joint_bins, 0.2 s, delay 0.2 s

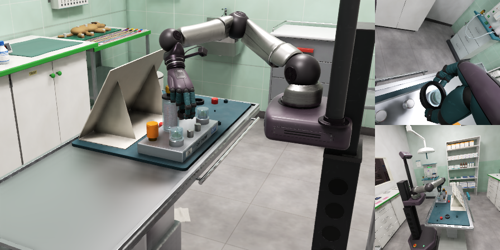R joints 35 73 92 102 -38 72 -67, 389 212 151, -1 1 -100, -62 79 1, 50, tips 15 15 125, 24 80 126, 6 80 125, -10 43 56, -22 42 51. Torso joints 740. Base. Camera -77 1448 635, 32 -87 -37, -94 -35 0

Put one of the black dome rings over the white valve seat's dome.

112 136 127 113 124 143 110 93 128 128 128 128 128 128 128 128 128 128 128 128 128 128 128 129 128 128 128
